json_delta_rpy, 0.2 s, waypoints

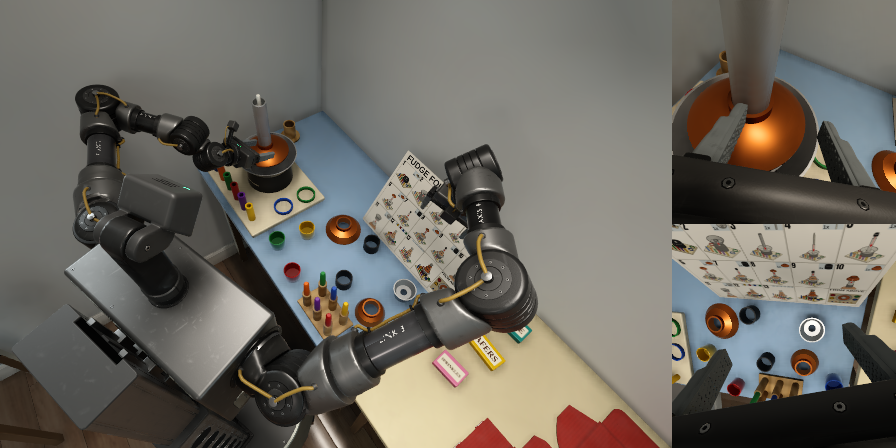R 604 -298 1089, 17 16 -97, -3 -99 -17, 110. L 576 315 963, 87 -5 -50, -6 -100 -1, 71. Base. Camera -6 -375 1867, 46 30 -83, 60 -80 4

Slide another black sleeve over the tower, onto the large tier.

{"right": {"position": {"x": 0.5, "y": -1.5, "z": -0.9}, "rotation": {"roll": -0.2, "pitch": 0.5, "yaw": 0.0}}, "left": {"position": {"x": -3.5, "y": -101.0, "z": -22.9}, "rotation": {"roll": 1.2, "pitch": 4.1, "yaw": -8.8}}, "base": {"forward": 0.0, "left": 0.0, "turn_left": 0.1}}
